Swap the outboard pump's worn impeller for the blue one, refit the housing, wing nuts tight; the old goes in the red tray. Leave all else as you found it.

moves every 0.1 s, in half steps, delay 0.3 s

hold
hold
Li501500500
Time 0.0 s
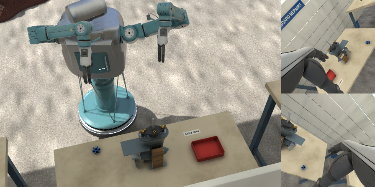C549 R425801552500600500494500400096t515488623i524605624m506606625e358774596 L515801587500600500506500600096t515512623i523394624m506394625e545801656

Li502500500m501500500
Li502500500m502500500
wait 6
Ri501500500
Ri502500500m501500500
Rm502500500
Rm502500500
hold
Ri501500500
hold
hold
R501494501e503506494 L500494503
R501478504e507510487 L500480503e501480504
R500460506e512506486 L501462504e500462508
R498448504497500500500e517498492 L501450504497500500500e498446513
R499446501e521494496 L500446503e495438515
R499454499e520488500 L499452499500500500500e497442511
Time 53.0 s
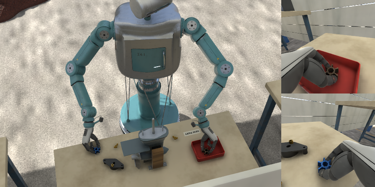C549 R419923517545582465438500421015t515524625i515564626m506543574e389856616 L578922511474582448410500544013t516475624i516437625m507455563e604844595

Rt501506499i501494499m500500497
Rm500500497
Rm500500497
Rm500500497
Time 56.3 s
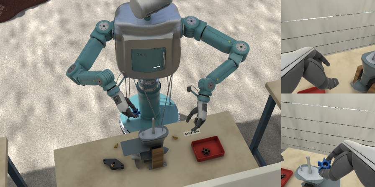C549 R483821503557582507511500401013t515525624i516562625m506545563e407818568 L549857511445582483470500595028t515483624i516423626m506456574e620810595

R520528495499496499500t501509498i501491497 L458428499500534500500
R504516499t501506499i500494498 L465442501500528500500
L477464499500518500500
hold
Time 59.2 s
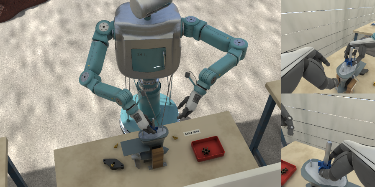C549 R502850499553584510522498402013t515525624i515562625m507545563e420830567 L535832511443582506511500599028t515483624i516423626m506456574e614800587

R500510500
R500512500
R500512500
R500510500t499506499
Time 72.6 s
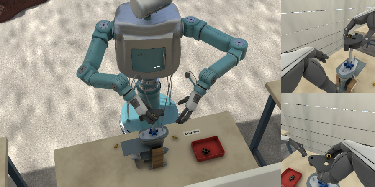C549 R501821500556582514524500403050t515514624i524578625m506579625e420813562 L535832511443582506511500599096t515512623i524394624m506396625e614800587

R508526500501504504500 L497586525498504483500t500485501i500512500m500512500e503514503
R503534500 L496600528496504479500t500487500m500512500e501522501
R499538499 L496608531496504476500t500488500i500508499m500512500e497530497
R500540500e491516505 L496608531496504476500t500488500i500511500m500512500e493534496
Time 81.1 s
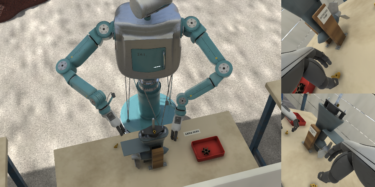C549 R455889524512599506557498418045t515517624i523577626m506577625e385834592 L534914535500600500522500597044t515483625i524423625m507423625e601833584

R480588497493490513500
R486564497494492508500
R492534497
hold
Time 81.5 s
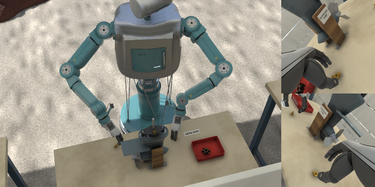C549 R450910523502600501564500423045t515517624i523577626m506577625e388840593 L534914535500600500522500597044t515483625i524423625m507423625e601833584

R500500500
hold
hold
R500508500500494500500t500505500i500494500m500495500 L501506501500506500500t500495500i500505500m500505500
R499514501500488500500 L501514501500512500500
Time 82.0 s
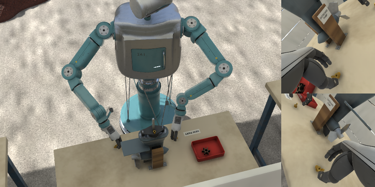C549 R448914523500600500566500425045t515517624i523577626m506577625e390842593 L534914535500600500522500597044t515483625i524423625m507423625e601833584

R499518501500484500500t500505500i500494500m500495500e505494487 L504518502500516500500t500495500i500505500m500505500
R497518500500482500500t500504500i500494500m500495500 L503518503500518500500t500495500i500505500m500505500
R499520501500482500500t500504500i500494500m500495500 L503520500500518500500t500496500i500505500m500505500
R500522500500484500500t500504500i500493500m500495500 L501522501500518500500t500495500i500505500m500505500
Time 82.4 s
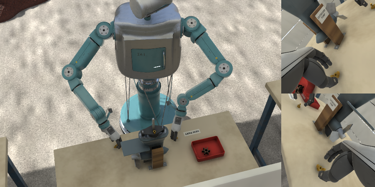C549 R448916523500600500570500428037t515521624i523572626m506573625e390842593 L534916535500600500528500596036t515479625i524428625m507427625e601833584

R500524500t500504500i500493499m500495500 L501524501500512500500t500495500i500505500m500505500
R500524500500496500500t500504500i500493499m500495500 L501524501t500495500i500505500m500505500
Rt500504500i500494500m500495500 L500516500t499495500i500505500m500505500
R500506500t500504500m500495500 Lt499495500i500505500m500505500
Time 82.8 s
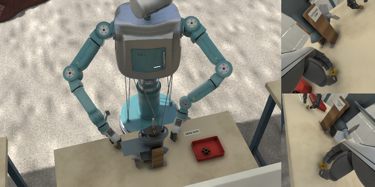C549 R448920523500600500578500437026t516525624i523564626m506567625e392842591 L535920535500600500540500592025t516474625i524434625m507433625e601833584

Rt500505500i500495500m500495500 Lt500495500i500505500m500505500
Rt499505500i500494500m500495500 Lt500494500i500505500m500505500
Rt499505500i500494500m500495500 Lt500494500i500505500m500505500
Rt499500500i500498500m500495500 Lt500499500i500506500m500501500
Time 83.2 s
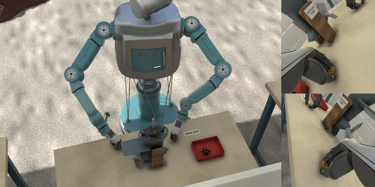C549 R448923523500600500578500438015t516529624i524558626m506561625e393843590 L535923535500600500540500591013t515468625i524440625m507439625e600835585

Rt501504499i500497499m500499499 Lt500494498i499502499m500502499
Rt501510497i499495498m500497498 Lt501488496i499504498m499505498
Rt502516495i498493497m499495497 Lt502483494i498505497m499507496
Lt502487496i499505498m500505497
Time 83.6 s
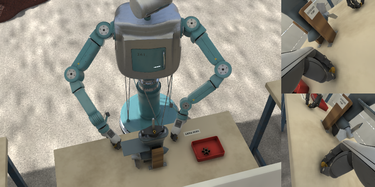C549 R448923523500600500578500438008t515531625i524553626m506556626e393843590 L535923535500600500540500591008t515467625i524444626m507442626e600835585

Rt502514496m499493497 Li499506498m500506497
Rt502514496i498493498
Lt501488496
Ri498492497
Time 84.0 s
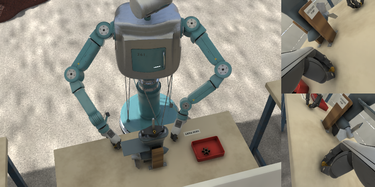C549 R448923523500600500578500438005t515534624i524552625m506557625e393843590 L535923535500600500540500592006t515464624i524444625m506442625e600835585

Rt502514495m500492496
R500492500t502515495i498492496 L500492500
R500476500 L500476500
R500458500 L500458497e512470492
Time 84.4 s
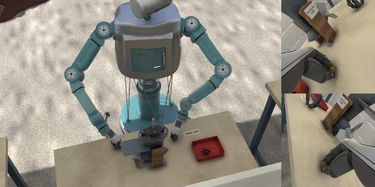C549 R448923523500600500578500438005t515534624i524552626m506556625e393843590 L535923535500600500540500592006t515464624i524444625m506442625e600835585

R501446499 L499444496
R504432496500502500500 L500428489
R510414493 L502412479500498500500
R516400490500502500500 L502400470500496500500e514436486
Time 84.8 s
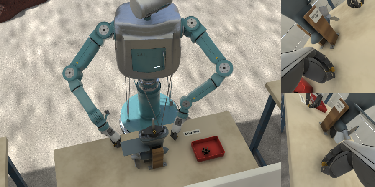C549 R448916523500600500578500438005t515534624i524552625m506556625e390840591 L535915535500600500540500591006t515464624i524444625m506442625e602830583

R517396489500504500500 L504396469500494500500e509434486
R517396489501504499500 L502394468e509432489
R516394490501504499500 L502394468500496500500e506434492
R516396490501504501500 L502396468501496499500
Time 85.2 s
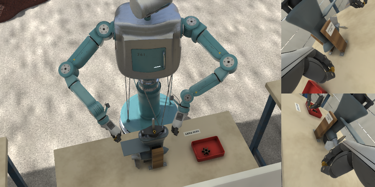C549 R451896521500600499577500436005t515534624i524552625m506556625e386833589 L536896530500600499538501593006t515464624i524444625m506442625e606818581

R517394489501504501500e501456477 L504396466501494499500
R522396488500504500500 L504396466
R524398485500504500500 L501394466500496500500
R533402480500504500500 L491398464500494500500
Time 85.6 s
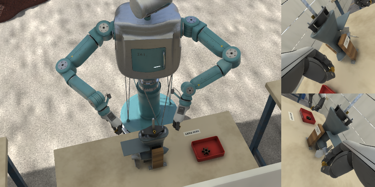C549 R454877519500600500575500434005t515534624i524552625m506556625e385827587 L536877524500600500536500593006t515464624i524444625m506442625e606808580

R545408471500504500500 L474404458500494500500e465448478
R560422462501504499500 L453416454500496500500
R572436456501504499500 L435432452500496500500
R580450451500504500500 L423450451500494500500
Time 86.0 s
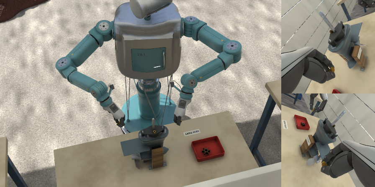C549 R460856516500600500573500432005t515534624i524552625m506556625e388819581 L535855516500600500532500595006t515464624i524444625m506442625e605797579

R585460447499504501500 L420464454
R583472448499504501500e589472457 L436488464m500507497
R579484452499504499500e584476467 L466518482499498501500t501486496i498507497m500508497
R560502465 L490528493t501485495i498508497
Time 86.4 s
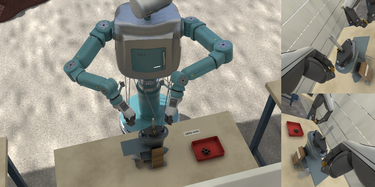C549 R475843506500600501571501430005t515534624i524552625m506556625e402813569 L521842507500600501529499596006t515464624i524444625m506442625e592789571

R532524481 Lm499509496
R509530492 L500506500
R499518499
hold
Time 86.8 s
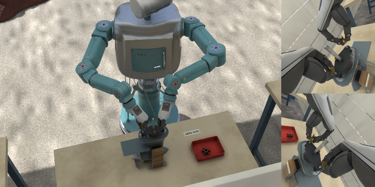C549 R489842497500600501570500428005t515534624i524552625m506556625e420810562 L515844503500600500528500596005t515464625i524445625m507442625e582791567

hold
R500500500t501515495i498492497
hold
R500504500496500498500 L497502500496500498500
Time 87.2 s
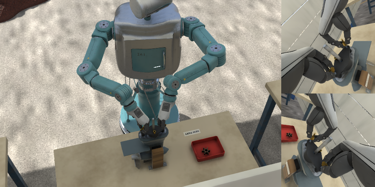C549 R489844497500600500570500428005t515534624i524552625m506556625e420811562 L515844503500600500528500596005t515464625i524445625m507442625e583791567

R503508500494500497500 L496506501
R500510500 L496510501496500498500
R500512500 L497510500
R500512500 L500510500
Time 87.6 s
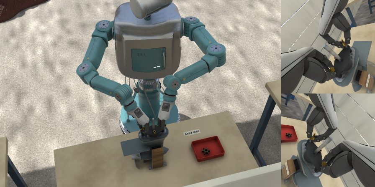C549 R490845497502600498570497428005t515534624i524552625m506556625e419812562 L514845503500600498528502596005t515464625i524445625m507442625e583791567

R500510500 L500510500e500500500
Le501496501
hold
Lt503484494
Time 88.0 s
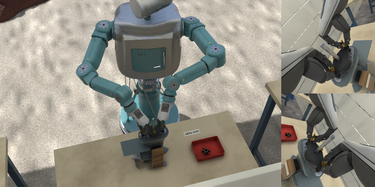C549 R490847497502600498570497428005t515534624i524552625m506556625e419813562 L514847503500600497528503596005t515464625i524445625m507442625e582792567

R500500500
hold
Rt500508498i499496499m500496498 Lt501492498i499503499m500504498
Rt500501500i500499500m500499500 Lt499500500i500501500m500501500
Rt500499500i500501500m500501500 Lt500501500i500499500m500499500
Rt500499500i500502500m500502500 L500500500t500501500i500498500m500498500
Rt500498499i500502499m500502499 Lt500501500i500498500m500498500
Rt500498500i500503500m500503500 Lt500502500i500497500m500497500
Rt500492500i500514500m500509500 Lt500508500i500491500m500492500
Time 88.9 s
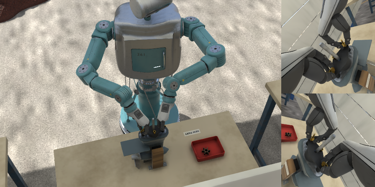C549 R490848497502600498570497428008t515532625i524554626m506558626e419813562 L514847503500600497528503596009t515466625i525444625m507441626e582791567

Rt501487500i499519499m500513500 Lt501512500i500486500m500487500
Rt501483500i500520500m500516500 Lt501516500i500483500m500484500
Rt500482500i500518500m500517500 Lt500517500i499482500m500483500
Rt500482500i500517500m500518500 Lt500518500i499482500m500483500
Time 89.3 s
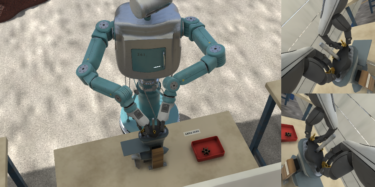C549 R490848497502600498570497428026t515525624i524566625m506567625e419813562 L514847503500600497528503596024t515473625i524435625m507433626e582791567

Rt500483500i500516500m500517500 Lt500517500i500483500m500483500
Rt500490500 Lm500489500
Rt500496500 Lt500506499
hold
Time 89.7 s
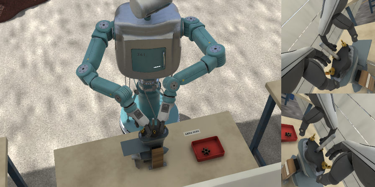C549 R490848497502600498570497428065t515506625i524586625m506586625e419813562 L514848503500600497528503596062t515492625i524415626m507414626e582791567

hold
R500500497502504496500 L514498489501496504500
R500500492504512493500 L538492470501486513500
R498500486509518489500 L549492453501478518500
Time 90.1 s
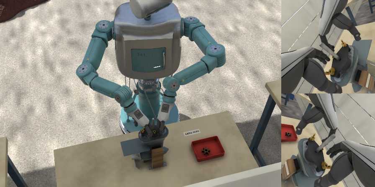C549 R490848497502600498570497428080t515499624i524594626m506594625e419813562 L514848503500600497528503596079t515500624i524407626m507406626e582791567

R499500482513524485500 L541496447502476520500
R495500477515528481500 L524500450502478520500
R495498477515530481500 L510502452502478520500
R496498479513530482500 L500502456502476520500
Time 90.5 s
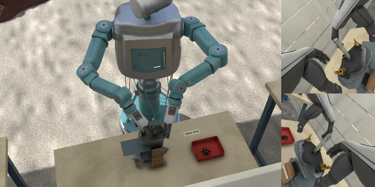C549 R490847495508600502562496422080t515499625i524594626m506594625e419814562 L521846496492600498517504599079t515500624i524407626m507406626e585793568

R498498477513528482500 L488502464502476520500
R498500480512526483500 L481502477502476520500e479506492
R498500486509520486500 L475502491502478520500e486500497
R500500492506514492500 L476500504501482516500
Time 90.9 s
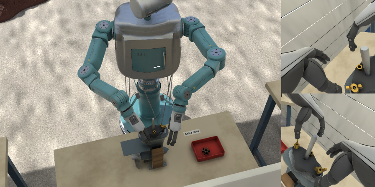C549 R489847491523597509544498410080t515499625i524594626m506594625e421815562 L522846487477597498500502600079t515500624i524407626m507406626e583797567

R504498496 L477500514
R508502500501502499500 L481502515
R511500500 L487500512
R514500503 L491500511
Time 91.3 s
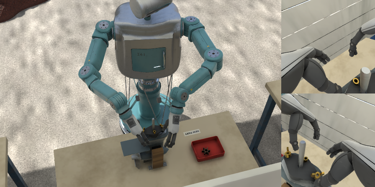C549 R490847488532594511532500405080t515499625i524594626m506594625e422815562 L517847485466594495485500599079t515500624i524407626m507406626e580798566

R520500503 L494500511
R523500501 L494500514
R521500493t501502500 L494500517
R520500486t503503500 L495500521
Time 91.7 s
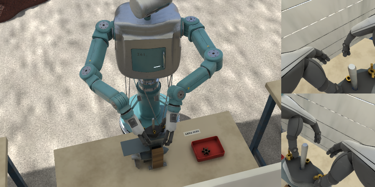C549 R492847488533594511532500405080t514498624i524594626m506594625e424815562 L514847488466594495485500599079t515500624i524407626m507406626e580797566

R517500481 L499502523t500503500
R509498478t504506501 L506504524t500506500
R499498476t503506501 L514504520500500500500t499508500
R491500476t501506501 L522504515t497509499
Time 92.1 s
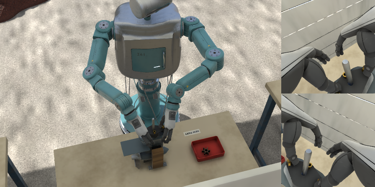C549 R496847487532594512532501405083t513496624i524594626m506594625e428815561 L513846491466594495485500599073t515495625i524407626m507406626e581797566

R484500477t500507501 L525504506
R479500484t498507501 L526502498t495505498
R475500491t496505501 L526502489
R470502498t495503500 L522502482t495500499
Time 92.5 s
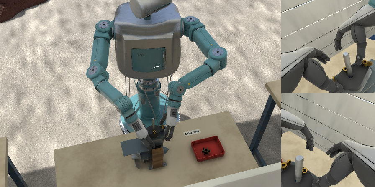C549 R496847483533594512532501405081t519498624i524594626m506594625e433813560 L516846495466594494485500599080t518501625i524407626m507406626e585797568

R472502505t494501500 L516502479t496497500
R476502512t494498500 L508500476t497496501
R483502519t495496499e462506506 L499500476t497495501
R491502522t497494499e464506506 L492500477t498494501
